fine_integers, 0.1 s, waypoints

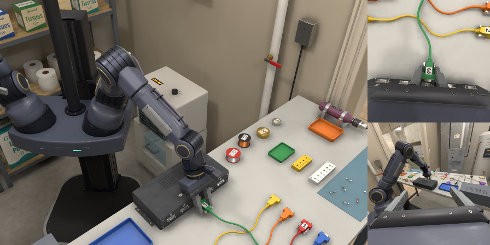R 354 -82 1182, 19 96 -19, 98 -19 -3, 110. L 460 560 888, 23 23 -94, 71 -71 0, 31. Camera 1190 538 1817, -77 -5 -63, -6 100 0
35372,-8159,118234,-15122,-12066,-12185,11000,46048,56010,88803,-27493,-11410,-4642,3091

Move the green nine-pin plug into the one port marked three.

35437,-8092,118228,-15114,-12069,-12196,11000,45640,55583,88803,-27507,-11418,-4649,47
